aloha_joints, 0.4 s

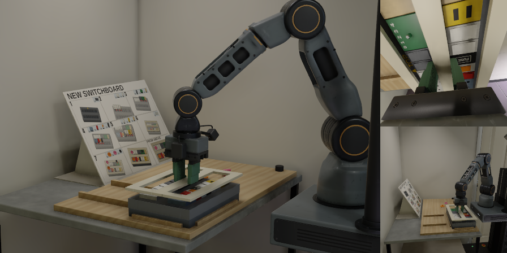R joints -34 18 115 0 47 124, 395 223 97, 0 0 -100, -100 0 0, 28. Torso joints 496. Base. Camera -374 1537 504, 49 -85 -18, -86 -50 1
[-0.588, 0.311, 2.006, 0.002, 0.822, 2.160, 0.30, 0.496, 0.000, 0.000, 0.000]

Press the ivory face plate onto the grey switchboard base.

[-0.589, 0.330, 2.013, 0.003, 0.796, 2.161, 0.00, 0.496, 0.000, 0.000, 0.000]
